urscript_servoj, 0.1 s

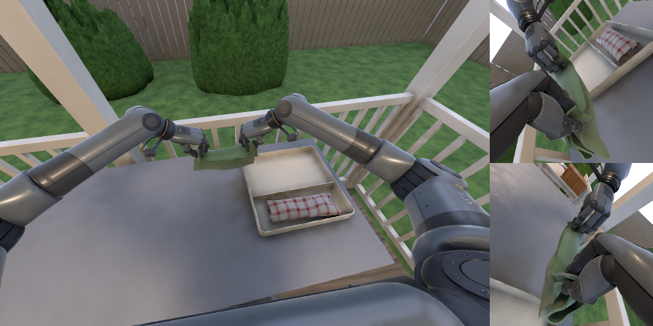R joints 45 51 -42 99 92 -59 -46, 598 -93 997, 14 13 -98, 10 98 15, 2, tips 14 31 124, 24 49 124, 6 51 126, -13 48 122. L joints 48 54 -47 100 94 -56 -45, 593 87 996, 15 -12 -98, -9 99 -13, 5, tips 15 -30 125, 24 -51 125, 6 -53 126, -13 -49 121. Torso joints 727. Base. Head -8 50. Camera 127 -11 1477, 64 -9 -77, -14 -99 0
servoj([0.7792, 0.8958, -0.7306, 1.7270, 1.6107, -1.0293, -0.7979]) # right
rq_move(249) # right
set_thumb([0.014, 0.031, 0.124]) # right
set_index([0.024, 0.049, 0.124]) # right
set_middle([0.006, 0.051, 0.126]) # right
set_ring([-0.013, 0.048, 0.122]) # right
servoj([0.8352, 0.9425, -0.8217, 1.7507, 1.6488, -0.9726, -0.7847]) # left
rq_move(241) # left
set_thumb([0.015, -0.030, 0.125]) # left
set_index([0.024, -0.051, 0.125]) # left
set_middle([0.006, -0.053, 0.126]) # left
set_ring([-0.013, -0.049, 0.121]) # left
set_torso([0.727])
set_base([0.000, 0.000, 0.0000])
set_head([-0.1410, 0.8726])

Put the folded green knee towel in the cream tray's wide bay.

servoj([0.7697, 0.9076, -0.7182, 1.7209, 1.6229, -1.0318, -0.8242]) # right
rq_move(255) # right
set_thumb([0.022, 0.074, 0.102]) # right
set_index([0.022, 0.025, 0.111]) # right
set_middle([0.006, 0.036, 0.117]) # right
set_ring([-0.013, 0.048, 0.121]) # right
servoj([0.8453, 0.9224, -0.8327, 1.7458, 1.6259, -0.9630, -0.7697]) # left
rq_move(255) # left
set_thumb([0.023, -0.076, 0.102]) # left
set_index([0.022, -0.024, 0.111]) # left
set_middle([0.006, -0.037, 0.117]) # left
set_ring([-0.012, -0.048, 0.121]) # left
set_base([0.000, 0.000, 0.0003])
